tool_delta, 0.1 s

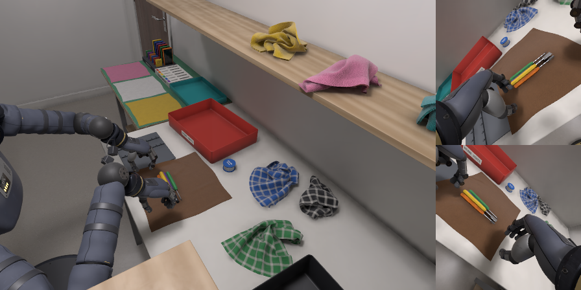R -179 694 574, 0 100 0, 78 1 63, 36, tips 15 21 124, 21 71 126, 4 72 125, -12 72 122, -27 74 109. L -265 719 770, 0 100 0, -92 -1 -39, 35, tips 15 -22 124, 24 -72 126, 7 -72 125, -10 -40 66, -21 -39 60. Base. Camera 1588, 1 62 78, 100 -1 0

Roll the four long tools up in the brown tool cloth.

R514503521500500499495t500502500i500499500m500498500l500500500 L491515507500500503501t500500500i500500500m500500500l500500500
